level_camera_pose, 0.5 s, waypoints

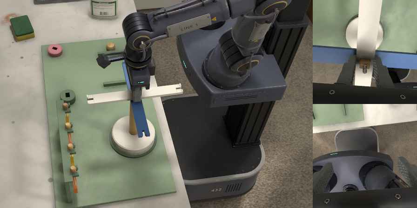R 65 885 1269, 0 100 0, -18 0 98, 110. L 10 984 812, 0 100 0, -20 0 98, 29. Camera 1216, 5 78 62, 100 -7 0
R516721567500600500482500598110 L502746453500600500480500598029

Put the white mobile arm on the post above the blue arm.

L502747453500600500480500598069
